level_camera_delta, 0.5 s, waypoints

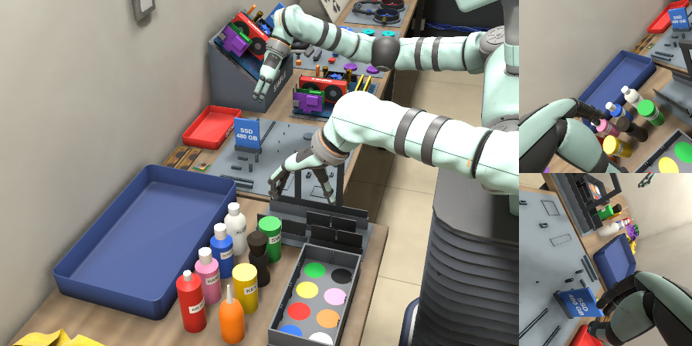R -21 692 1313, -33 94 12, -34 0 -94, 18, tips 13 24 104, 18 55 105, 3 55 105. L 55 608 770, 6 100 -2, 94 -6 -33, 81, tips 13 10 103, 18 -89 104, 3 -90 105. Base. Camera 841, -2 58 81, 100 4 0

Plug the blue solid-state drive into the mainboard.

R460520456499501499499t500499500i500500500m500500500 L500500500 B500500500
